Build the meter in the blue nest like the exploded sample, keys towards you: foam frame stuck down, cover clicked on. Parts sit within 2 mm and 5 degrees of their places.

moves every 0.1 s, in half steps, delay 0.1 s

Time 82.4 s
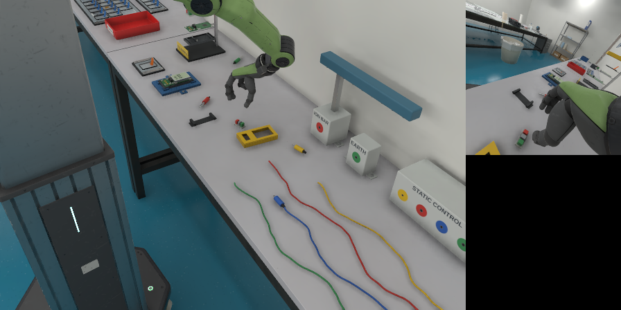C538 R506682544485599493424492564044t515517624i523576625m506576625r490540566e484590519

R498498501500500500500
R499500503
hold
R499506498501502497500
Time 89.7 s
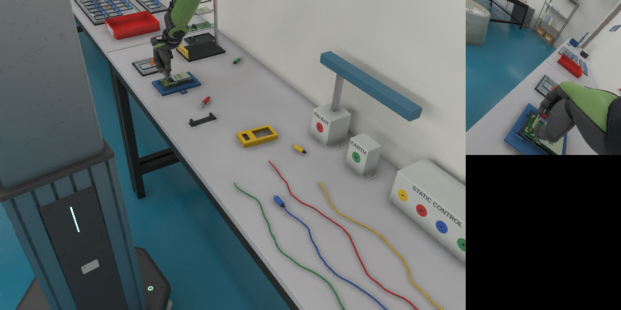C538 R441687602500600498444501583024t516526624i524563624m505566625r489543556e479580547

hold
hold
hold
hold
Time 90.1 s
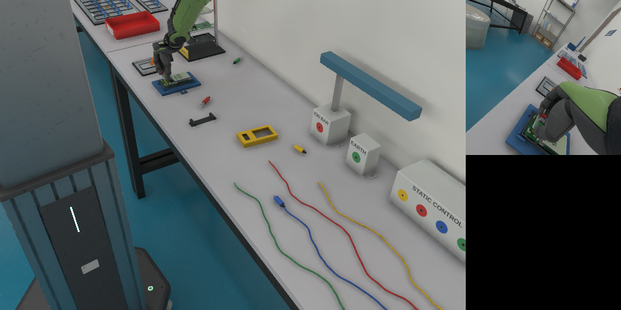C538 R441688602499600500444500583024t516526624i524563624m505566625r489543556e480582545

hold
R500498500502498499500
R501498502501496497500
hold
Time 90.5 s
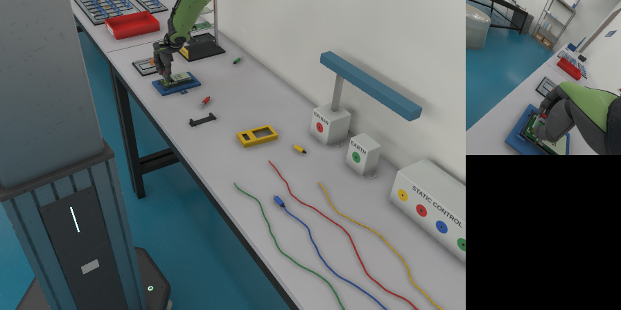C538 R441688602500600500443500582024t516526624i524563624m505566625r489543556e480582545

Rt498508498m501493498
hold
hold
hold
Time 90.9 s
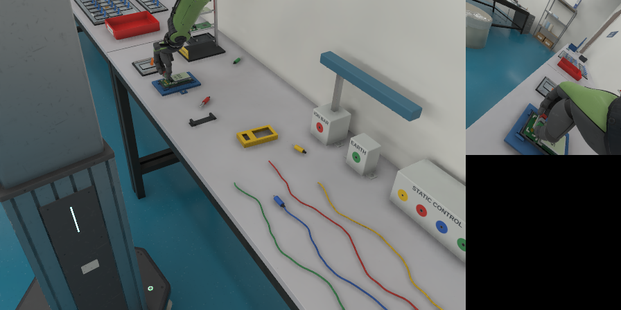C538 R441688602500600500442500582023t515526624i523562624m507566626r489543556e479581546

R497498499499498503500
R497498497
R499498498499498503500t499510498i500498500m499491497
hold
